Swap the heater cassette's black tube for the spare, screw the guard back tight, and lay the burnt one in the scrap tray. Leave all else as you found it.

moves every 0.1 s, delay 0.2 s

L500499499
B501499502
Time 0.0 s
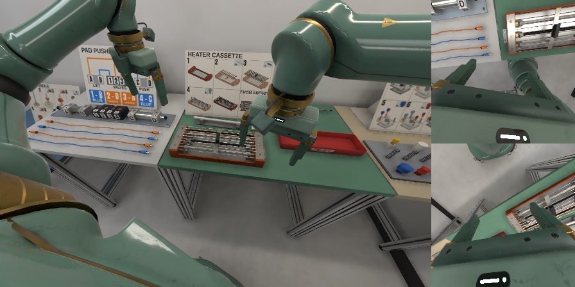C547 R533568308500600500412500547110e591509265 L452557349500600500588500453110e395532315 E528547

R500499499 B503498507
L500500500 B507496513
B511493520
B513491526
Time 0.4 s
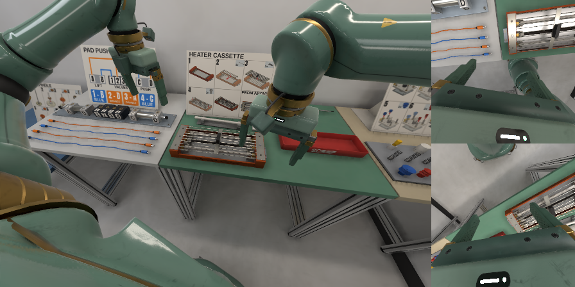C547 R533568308500600500412500547110e592510266 L452557349500600500588500453110e395532316 E528547

B516489531
B519487536
R500500500 B522485542
B524485545
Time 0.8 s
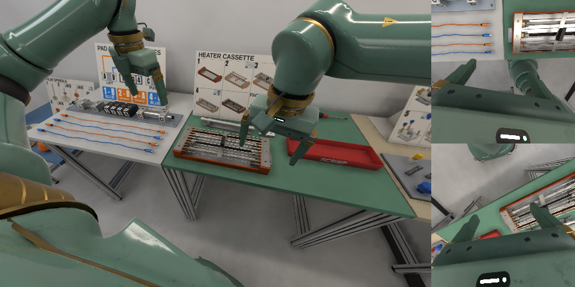C547 R533568308500600500412500547110e591509266 L452557349500600500588500453110e395532316 E528547

B525484548
B526483549
B527483550
B527483552
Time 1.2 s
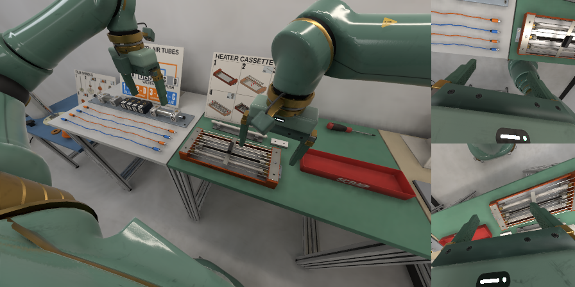C547 R533568308500600500412500547110e591509266 L452557349500600500588500453110e395532315 E528547

B526483551
B526483549
B524484545
B523485543
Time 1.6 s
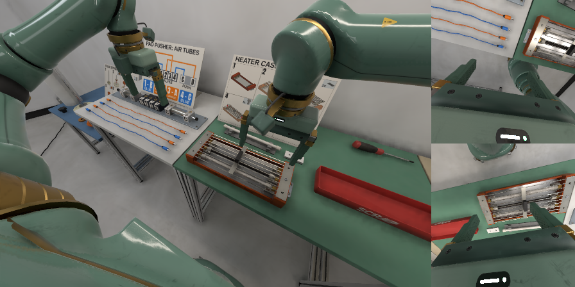C547 R533568308500600500412500547110e591510263 L452557349500600500588500453110e396532316 E528547

B520487538
B518489534
B515490528
B511492522
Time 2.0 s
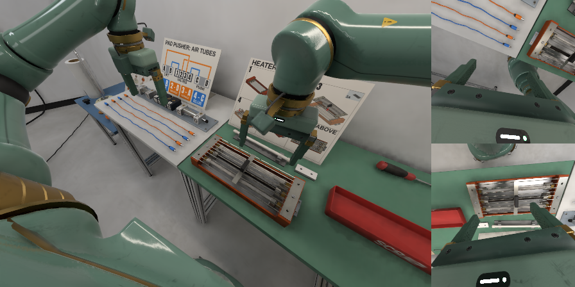C547 R533568308500600500412500547110e591509264 L452557349500600500588500453110e395532316 E528547

B508495516
B505497509
hold
hold
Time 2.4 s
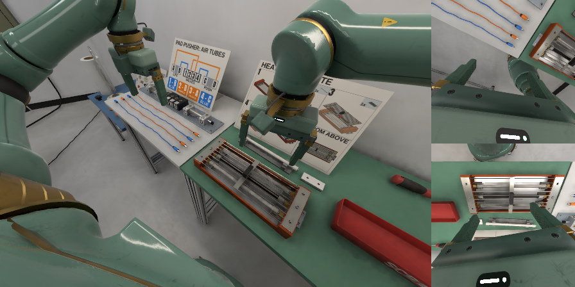C547 R533568308500600500412500547110e591509265 L452557349500600500588500453110e395532315 E528547

hold
hold
hold
E495499
E474497
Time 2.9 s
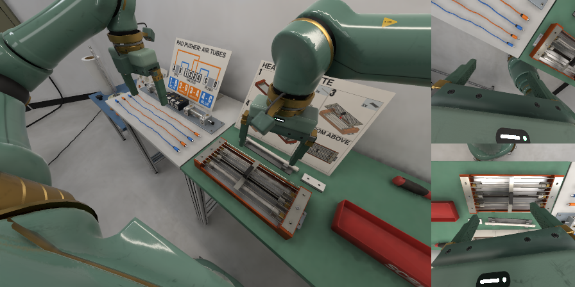C547 R533568308500600500412500547110e591509266 L452557349500600500589500453110e395532315 E528547

E442493
E412489
E393486
E394486
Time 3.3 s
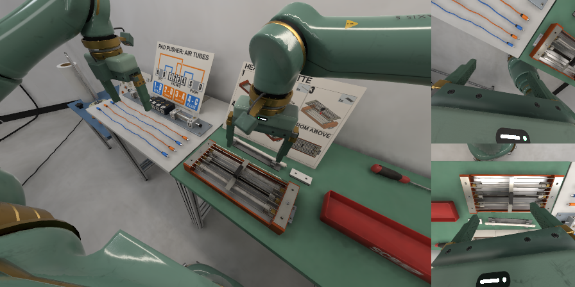C546 R518568312500600500404500529110e583510282 L431557337500600500596500471110e381532293 E517546

E414489
E447493
hold
hold
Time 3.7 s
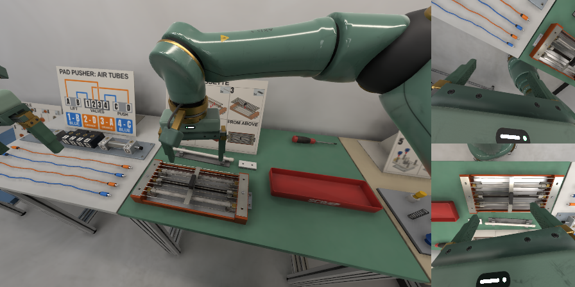C543 R486569311500600500401500490110e558511308 L395558300500600500599500511110e367533240 E494543

hold
hold
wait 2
B501499502
B503492512
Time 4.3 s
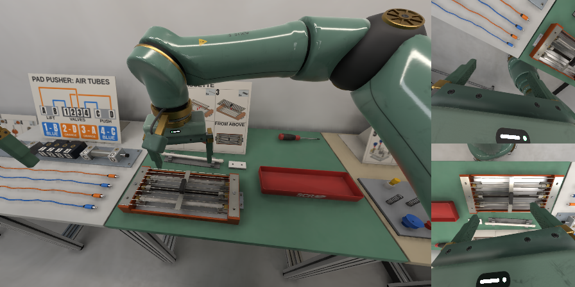C542 R483569310500600500401500486110e555511310 L393558297500600500599500514110e367533236 E492543

B506482526
B509477535
B508480531
B504489517
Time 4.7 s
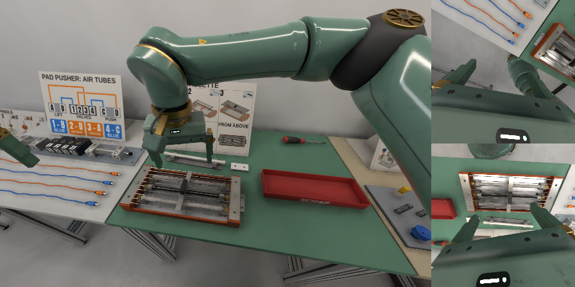C542 R483569310500600500401500486110e555511309 L393558297500600500599500514110e365533237 E492543

hold
hold
hold
hold
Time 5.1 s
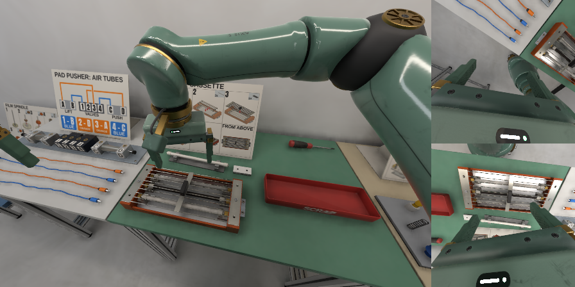C542 R483569310500600500401500486110e555511310 L393558297500600500599500514110e367533236 E492543

hold
hold
R506499501500505500500
R515500504500512500500
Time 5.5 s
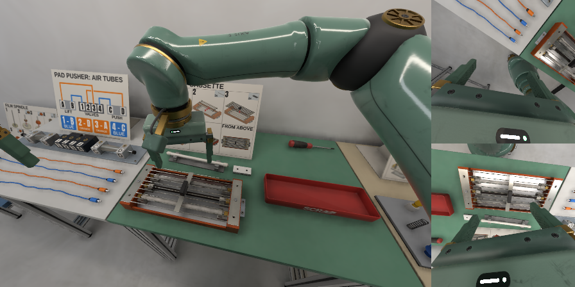C542 R483569310500600500401500487110e555511310 L393558297500600500599500514110e367533236 E492543

R528500509500523500500
R540499512500533500500
R550499515500542500500
R556500517500547500500
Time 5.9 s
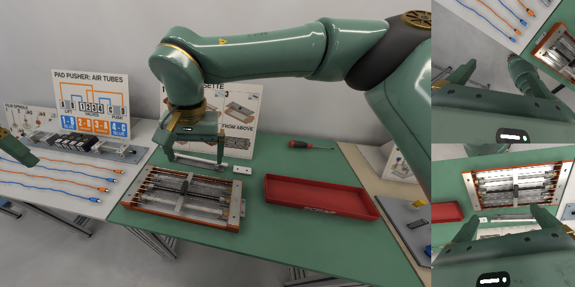C542 R497569315499600500404499527110e567512311 L393558297500600500599500514110e367533236 E492543

R558500517500549500500
R559499517500550499500
R559499518500550499500
R559499518499550499500
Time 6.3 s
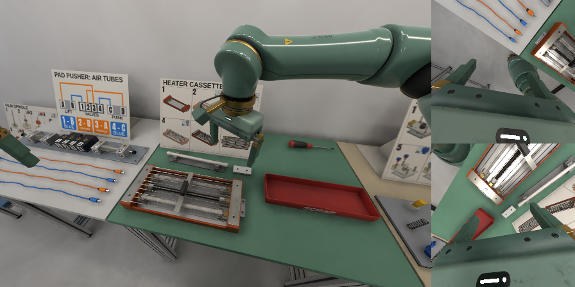C542 R522569323499600500448499585110e590514307 L393558297500600500599500514110e367533236 E492543

R558499518500549499500
R559500518500549499500
R559500519500550499500
R558501520500552499493
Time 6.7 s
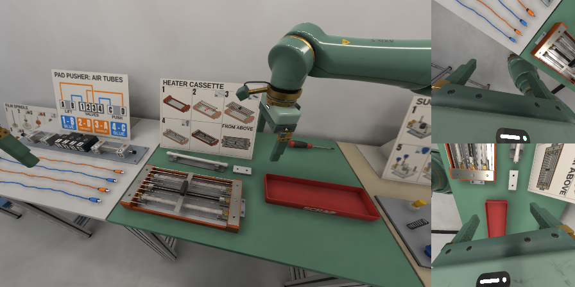C542 R544570330499600500511500599110e609518297 L393558297500600500599500514110e367533236 E492543

R553504521500553499500
R549508523500554499491
R543511525500554499500
R540514527500555499489
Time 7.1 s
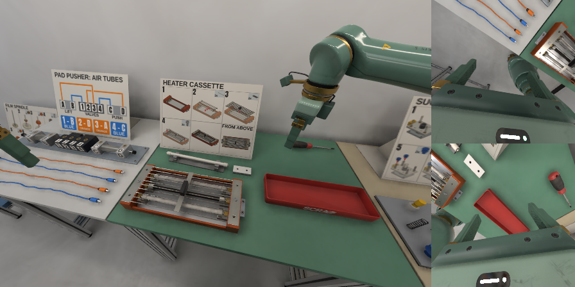C542 R568572339499600499579501562094e619524289 L393558297500600500599500514110e367533236 E492543

R537515527501554499500
R536516528501555499489
R534517527501554499500
R534517528500555499489
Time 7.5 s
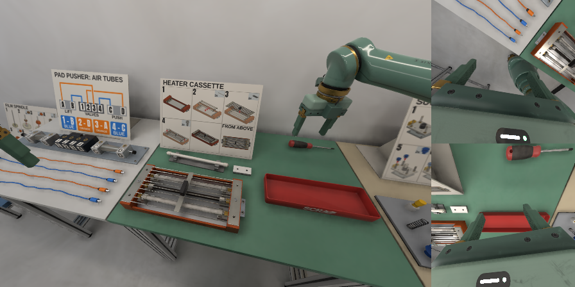C542 R586579352499600499596500474072e621529289 L393558297500600500599500514110e367533236 E492543

R534517528500555499500
R535517528501555499490
R534517528501555499500
R533519527501553500495
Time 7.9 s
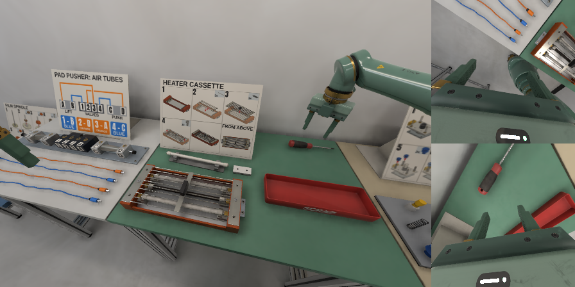C542 R601587364500600499546500411051e618534293 L393558297500600500599500514110e367533236 E492543

R526524522501542499500
R517528514500528499500
R508524508501514499500
R502517503501504500500
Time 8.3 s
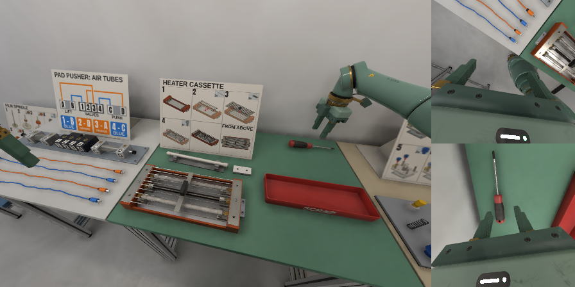C542 R611597372500600499492499400046e611540300 L393558297500600500599500514110e367533236 E492543

R500509500
hold
hold
hold
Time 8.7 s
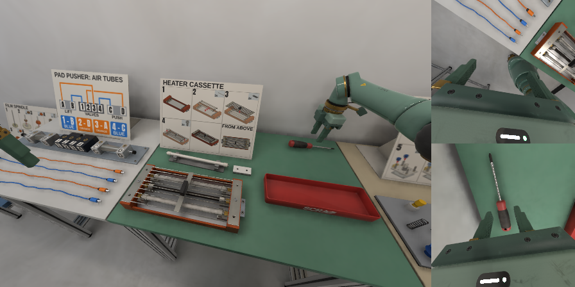C542 R611601372499600500490500400046e610542300 L393558297500600500599500514110e367533236 E492543

R499504501500501499500
R497509502
R495518503500502500500
R495524503
R497525502501502500500
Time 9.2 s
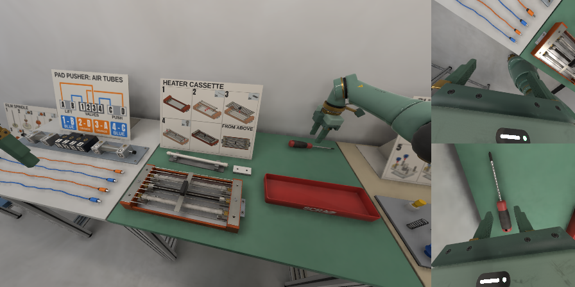C542 R610604373500600500489500401046e608544301 L393558297500600500599500514110e367533236 E492543

R499521500
R500515499
R500511499
R500506500
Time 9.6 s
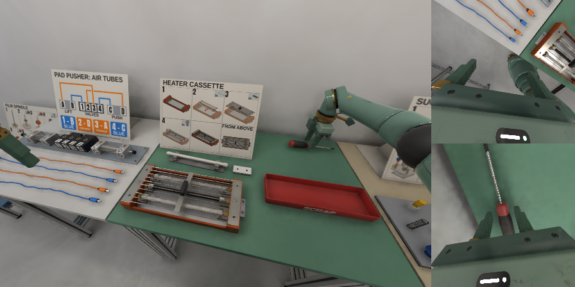C542 R609614374500600500487500401046e606549302 L393558297500600500599500514110e367533236 E492543

hold
hold
R500499499500500500460
R500499499500500500460
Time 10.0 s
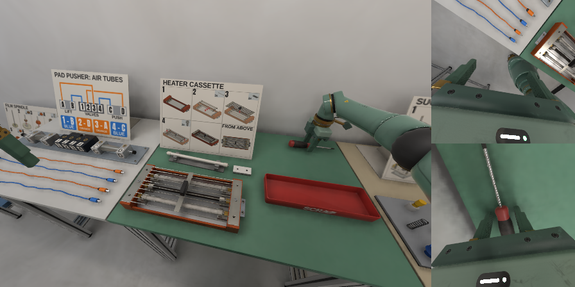C542 R609616374500600500487500401046e606550302 L393558297500600500599500514110e367533236 E492543

R500499500500500500461
hold
hold
hold
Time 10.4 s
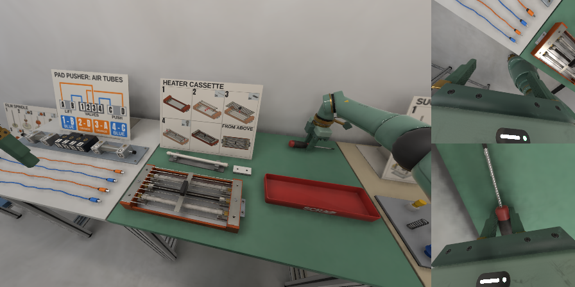C542 R609616374500600500487500401027e606550302 L393558297500600500599500514110e367533236 E492543

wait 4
R500491499
R500482499
R500468499
R498456498
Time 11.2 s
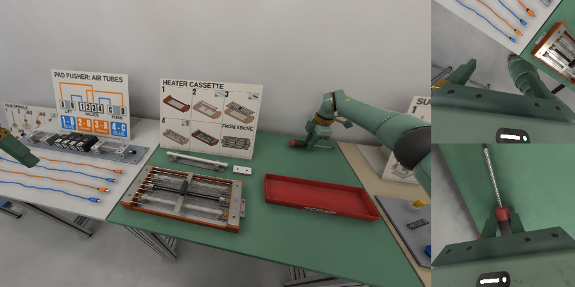C542 R609613374500600500487500401027e607548302 L393558297500600500599500514110e367533236 E492543

R490450491499499501500
R482451481499499502500
R472461471499499503500
R464471463499499503500
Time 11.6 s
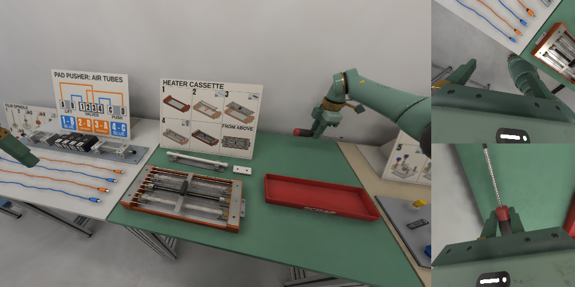C542 R605593370499600500488500401027e613538298 L393558297500600500599500514110e367533236 E492543

R460477460499499504500
R459479460499499505500
R458480459499499505500e513494484
R457480460499499505500
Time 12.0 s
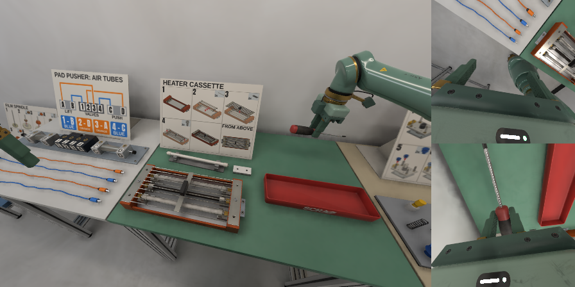C542 R589582354494600500489500401027e622536289 L393558297500600500599500514110e367533236 E492543

R455483464498499506500
R450486468498498508500 L501499500500500500497
R445491475499497510500 L507499502500500498500
R440494482499496512500 L516498505500500495493e501495505
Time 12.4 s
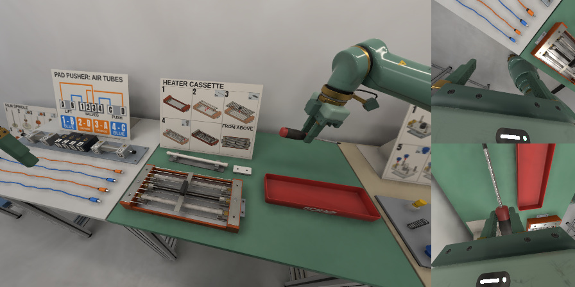C542 R566574337484599499491498400027e624534286 L394558297500600500599500514107e367533236 E492543

R437497487499496514500 L531495510501501491500e503491510
R437498489499496515500 L545493515502501488491e506492518
R437498490500496515500 L555491518502501485500
R437498491500497516500 L559490520502501483491
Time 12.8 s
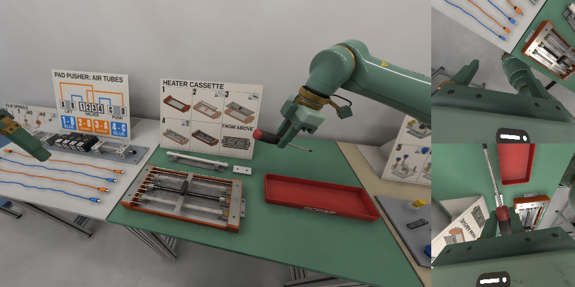C542 R539573332466594497498496400027e618538294 L409556302515599501598485513091e368531241 E492543

R436498491500497516500 L560490521502501482500
R437497490501496516500 L561490520502501481491
R436497490501496516500 L561489520502501481500
R438497491501497515500 L561489520503501482491
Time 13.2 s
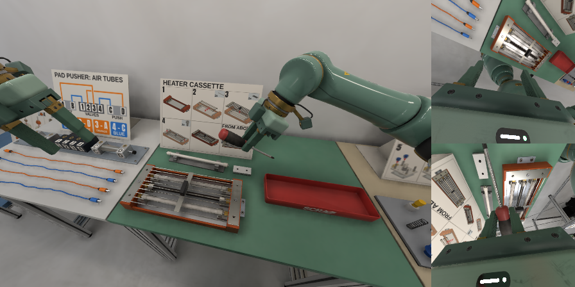C542 R512572328447585495504497400027e607545302 L435552311540592503591460511073e373531254 E492543

R442497492501498514500 L561489520503501482500
R449497492501498513500 L559492519503501482496
R462497493501498510500e479511508 L554502515502500486500
R476498496500499507500 L548513511502500491500
